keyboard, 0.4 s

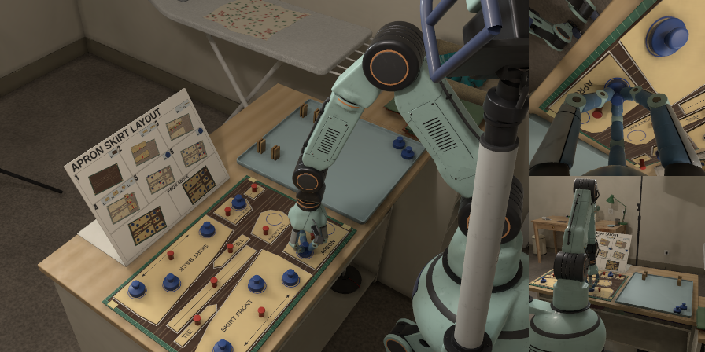R 108 1087 947, 0 100 0, -96 0 28, 11, tips 0 -13 146, 12 7 146, -11 7 146. Base. Camera 1126, 0 67 74, 100 0 0

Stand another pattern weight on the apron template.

> r2 z17 thumb 0 -20 4 index 21 11 6 middle -22 14 6
